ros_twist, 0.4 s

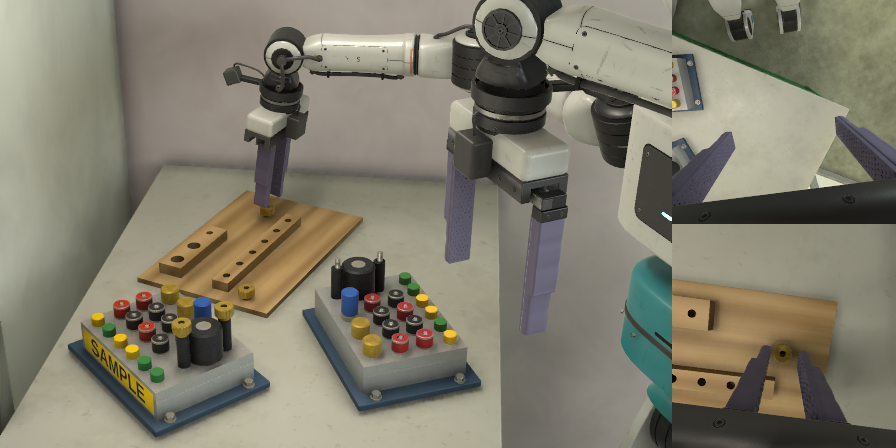R 366 -747 51, 9 -11 -99, -77 -64 0, 35. L 437 57 343, 0 0 -100, 0 100 0, 128. Base. Camera 946 826 894, -36 -80 -47, -91 40 1

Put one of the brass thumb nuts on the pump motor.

right_twist: {linear: {x: 0.001, y: 0.000, z: -0.007}, angular: {x: 0.01, y: 0.00, z: 0.00}}
right_gripper: {position: 0.035}
left_twist: {linear: {x: 0.000, y: 0.000, z: 0.000}, angular: {x: 0.00, y: 0.00, z: 0.00}}
left_gripper: {position: 0.128}
cmd_vel: {linear: {x: 0.000, y: 0.000}, angular: {z: 0.000}}
